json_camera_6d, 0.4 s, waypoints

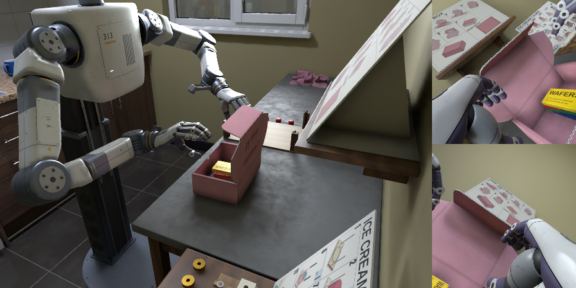R -42 4 936, 88 48 -3, 40 -75 -52, 65, tips 15 9 125, 21 87 125, 5 91 125, -12 89 122, -28 91 109. L 75 -74 1089, 31 95 2, -43 12 89, 68, tips 17 -4 124, 20 -87 126, 4 -88 126, -12 -88 122, -27 -90 109. Base. Camera 602, -2 -88 -47
{"right": {"position": [-0.042, 0.004, 0.936], "rotation": [0.273, -0.447, 0.852, 0.396, -0.754, -0.523], "gripper": 0.065, "thumb": [0.015, 0.009, 0.125], "index": [0.021, 0.087, 0.125], "middle": [0.005, 0.091, 0.125], "ring": [-0.012, 0.089, 0.122], "little": [-0.028, 0.091, 0.109]}, "left": {"position": [0.075, -0.074, 1.089], "rotation": [-0.847, 0.281, -0.450, -0.434, 0.123, 0.893], "gripper": 0.068, "thumb": [0.017, -0.004, 0.124], "index": [0.020, -0.087, 0.126], "middle": [0.004, -0.088, 0.126], "ring": [-0.012, -0.088, 0.122], "little": [-0.027, -0.090, 0.109]}, "base": [0.000, 0.000, 0.000]}

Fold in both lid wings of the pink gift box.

{"right": {"position": [-0.039, 0.015, 0.840], "rotation": [0.187, -0.455, 0.871, 0.502, -0.718, -0.483], "gripper": 0.066, "thumb": [0.015, 0.006, 0.125], "index": [0.021, 0.088, 0.126], "middle": [0.004, 0.087, 0.125], "ring": [-0.013, 0.088, 0.122], "little": [-0.028, 0.090, 0.109]}, "left": {"position": [0.145, -0.127, 1.083], "rotation": [-0.753, 0.330, -0.569, -0.449, 0.375, 0.811], "gripper": 0.066, "thumb": [0.015, -0.006, 0.125], "index": [0.021, -0.087, 0.126], "middle": [0.004, -0.088, 0.126], "ring": [-0.012, -0.088, 0.122], "little": [-0.027, -0.090, 0.109]}, "base": [0.000, 0.000, 0.000]}
